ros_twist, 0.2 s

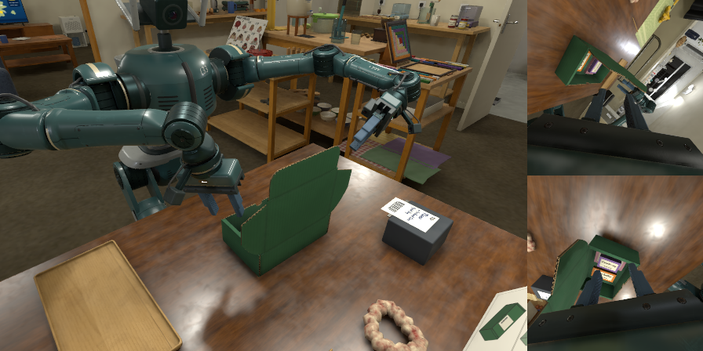R 503 -153 913, 3 31 -95, -85 -49 -19, 47. L 577 187 985, -3 -89 -46, 39 -44 81, 34. Base. Camera 910 -438 1314, -61 58 -54, 68 73 2

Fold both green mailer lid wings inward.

right_twist: {linear: {x: 0.060, y: -0.095, z: 0.049}, angular: {x: 0.42, y: 0.43, z: -0.97}}
right_gripper: {position: 0.043}
left_twist: {linear: {x: 0.025, y: -0.046, z: 0.031}, angular: {x: -0.44, y: 1.84, z: 0.77}}
left_gripper: {position: 0.034}
cmd_vel: {linear: {x: 0.000, y: 0.000}, angular: {z: 0.00}}
